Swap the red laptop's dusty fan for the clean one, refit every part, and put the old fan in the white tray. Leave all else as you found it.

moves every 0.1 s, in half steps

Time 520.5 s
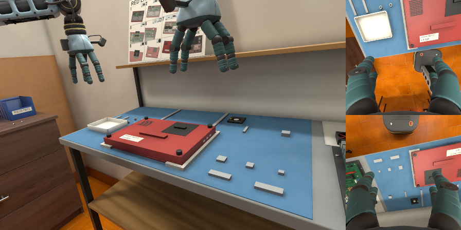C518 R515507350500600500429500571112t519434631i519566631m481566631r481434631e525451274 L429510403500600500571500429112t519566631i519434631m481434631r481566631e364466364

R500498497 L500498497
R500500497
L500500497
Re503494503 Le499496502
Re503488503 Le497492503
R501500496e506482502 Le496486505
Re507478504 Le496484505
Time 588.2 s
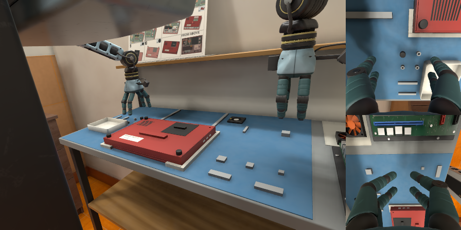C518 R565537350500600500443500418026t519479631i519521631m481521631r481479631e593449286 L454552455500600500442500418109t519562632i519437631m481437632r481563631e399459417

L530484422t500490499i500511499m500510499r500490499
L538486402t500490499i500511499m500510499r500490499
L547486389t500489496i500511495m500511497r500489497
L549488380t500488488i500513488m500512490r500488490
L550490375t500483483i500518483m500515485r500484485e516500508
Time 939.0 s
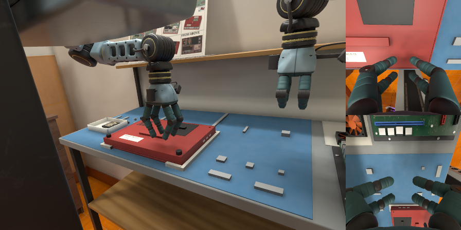C518 R566536350500600501443500418030t519477609i519523609m481523609r481477609e593457282 L488549370494599490582499443024t519520631i519479631m481480631r481520631e429486414

L438488643
L437490644
L438494646500500503500
L438496646
L438500646
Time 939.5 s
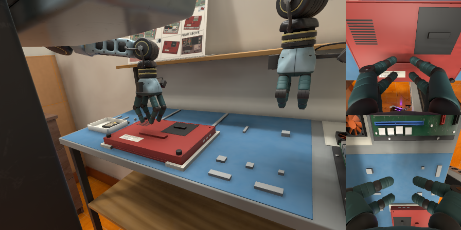C518 R565536350500600501443500418030t519477609i519523609m481523609r481477609e593457282 L476547400493599490582500442024t519520631i519479631m481480631r481520631e408474417

L438502646
L437504647500500500500
L437506647
L438508646
L438510643502500501500
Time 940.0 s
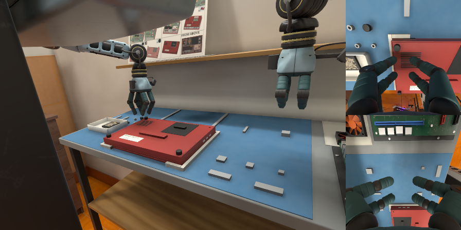C518 R565536350500600501443500418030t519477609i519523609m481523609r481477609e593457282 L463549430493599489582499442024t519520631i519479631m481480631r481520631e399469415

L443512634
L448514618500500503500
L463522583
L479528548502500501500
L490524518
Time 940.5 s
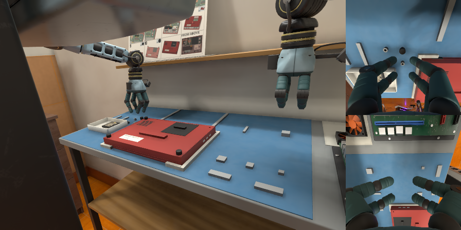C518 R565536350500600501443500418030t519477609i519523609m481523609r481477609e593457282 L455552449492599488582500443024t519520631i519479631m481480631r481520631e401469416

hold
L498506499
hold
hold
hold
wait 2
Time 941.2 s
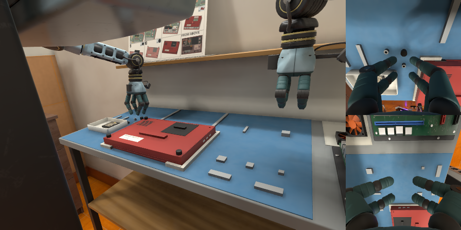C518 R565536350500600501443500418030t519477609i519523609m481523609r481477609e593457282 L455554450492599489582500443024t519520631i519479631m481480631r481520631e401470416

L503498497
hold
hold
L500498497
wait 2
L500510497
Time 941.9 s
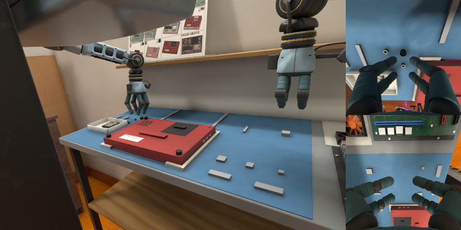C518 R565536350500600501443500418030t519477609i519523609m481523609r481477609e593457282 L455554450492599489582500443024t519520631i519479631m481480631r481520631e401470416

L498522499
L498534499
L498536499e513506503
L498532496e513506503
L498522496
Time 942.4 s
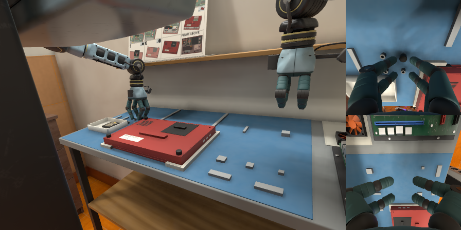C518 R565536350500600501443500418030t519477609i519523609m481523609r481477609e593457282 L455560450492599488582500443024t519520631i519479631m481480631r481520631e404472416

hold
L498504499
hold
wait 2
Lt500495500i500505500m500505500r500496500
hold
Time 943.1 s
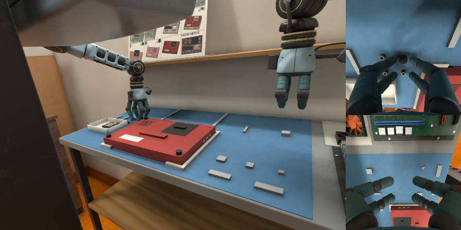C518 R565536350500600501443500418030t519477609i519523609m481523609r481477609e593457282 L455562450492599489582500443022t519519631i519480631m481480631r481519631e404472416

Lt500495500i500505500r500496500
Lt500495500i500505500m500505500r500496500
Lt500495500i500505500m500505500r500496500
Lt500500499i500501500r500496500
Lt500500499m500505500r500496500
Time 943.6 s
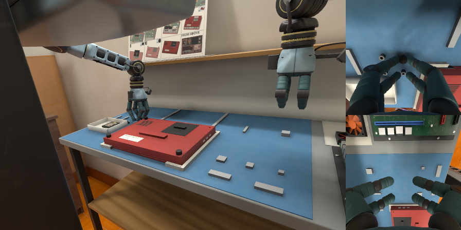C518 R565536350500600501443500418030t519477609i519523609m481523609r481477609e593457282 L455562450492599489582500443013t519514632i519485632m481488631r481513631e404472416

Li500500499m500505500r500496500
Lr500496500
Lm500505500r500496500
Lm500504500r500496500
Lr500496500
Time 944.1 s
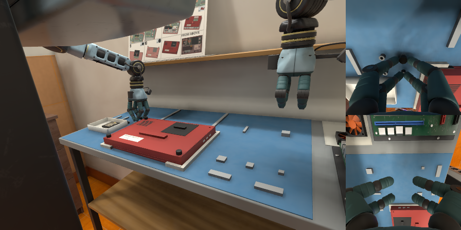C518 R565536350500600501443500418030t519477609i519523609m481523609r481477609e593457282 L455562450492599489582500443014t519514631i519484631m481494631r481508631e404472416

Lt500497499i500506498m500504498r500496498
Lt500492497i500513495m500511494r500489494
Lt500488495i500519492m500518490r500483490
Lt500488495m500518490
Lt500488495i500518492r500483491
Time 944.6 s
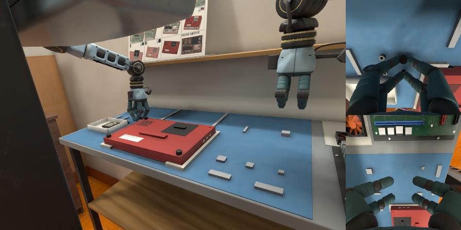C518 R565536350500600501443500418030t519477609i519523609m481523609r481477609e593457282 L455562450492599489582500443010t519513630i519487630m481495630r481506630e404472416

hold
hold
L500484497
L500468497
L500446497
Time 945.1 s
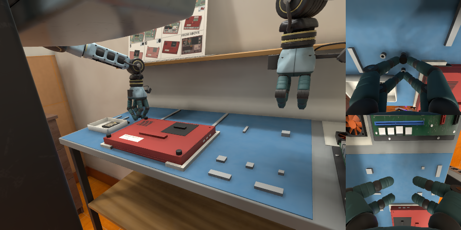C518 R565536350500600500443500418030t519477609i519523609m481523609r481477609e593457282 L455559450492599489582500443002t519509629i519491629m481495630r481506630e403471416

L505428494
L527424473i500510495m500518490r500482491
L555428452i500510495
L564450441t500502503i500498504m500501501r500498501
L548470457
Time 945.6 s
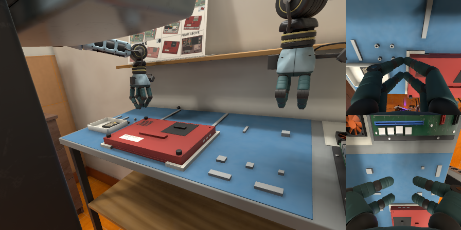C518 R565536350500600500443500418030t519477609i519523609m481523609r481477609e593457282 L463546443492599489582501443000t519508630i519494629m481494632r481507631e402467416

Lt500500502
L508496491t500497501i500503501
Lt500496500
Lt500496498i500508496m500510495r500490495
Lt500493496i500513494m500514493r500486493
